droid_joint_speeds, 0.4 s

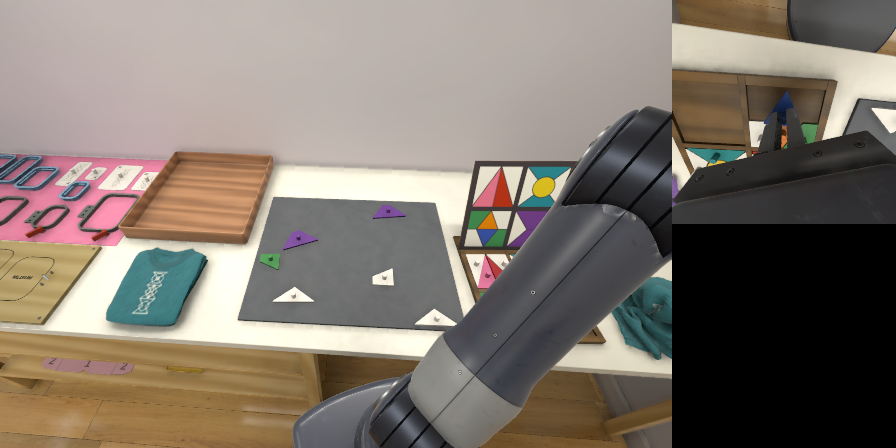R joints 67 35 102 0 42 -70, 215 -361 41, 0 -1 -100, -7 100 -1, 10. Torso joints 464. Base. Camera 17 130 690, 66 -19 -73, -28 -96 0

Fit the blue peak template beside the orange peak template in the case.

[0.00, 0.01, 0.01, 0.00, -0.02, -0.10, 1.00, 0.000, 0.000, 0.000, 0.000]
